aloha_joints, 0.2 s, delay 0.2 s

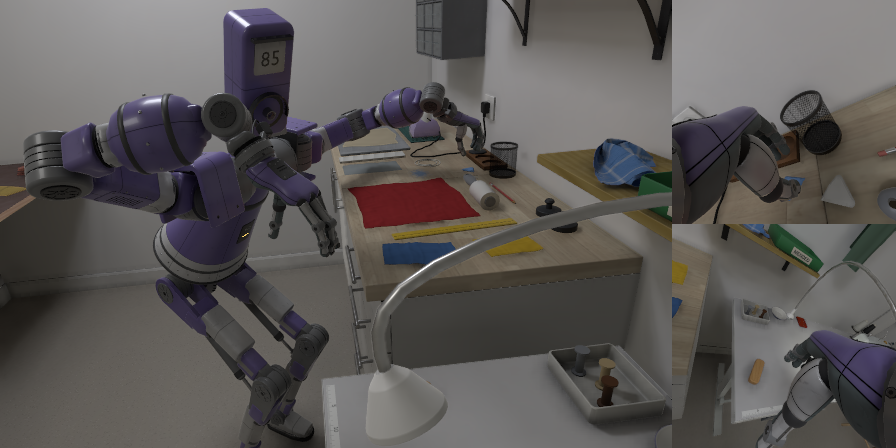R joints 42 118 21 119 105 -67 39, 456 -303 1044, 0 0 -100, 100 0 0, 96, tips 15 -12 123, 21 106 124, 4 106 125, -13 107 122. L joints 118 91 -63 97 54 -82 54, 488 598 953, 9 12 -99, -62 -77 -15, 36, tips 15 -21 124, 21 -72 125, 4 -72 125, -13 -73 122. Torso joints 261. Base. Camera 872 -857 1368, -49 78 -40, 86 50 -8
[2.053, 1.580, -1.095, 1.687, 0.949, -1.430, 0.938, 0.38, 0.015, -0.021, 0.124, 0.021, -0.072, 0.125, 0.004, -0.072, 0.125, -0.013, -0.073, 0.122, 0.729, 2.055, 0.367, 2.080, 1.834, -1.175, 0.675, 1.00, 0.015, -0.012, 0.123, 0.021, 0.106, 0.124, 0.004, 0.106, 0.125, -0.013, 0.107, 0.122, 0.261, 0.000, 0.000, 0.000]

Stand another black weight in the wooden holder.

[2.149, 1.409, -1.180, 1.714, 0.953, -1.461, 0.957, 0.38, 0.015, -0.020, 0.125, 0.021, -0.073, 0.125, 0.004, -0.072, 0.125, -0.013, -0.073, 0.122, 0.729, 2.056, 0.363, 2.081, 1.833, -1.171, 0.675, 1.00, 0.015, -0.012, 0.123, 0.021, 0.106, 0.124, 0.004, 0.106, 0.125, -0.013, 0.107, 0.122, 0.262, 0.000, 0.000, 0.000]
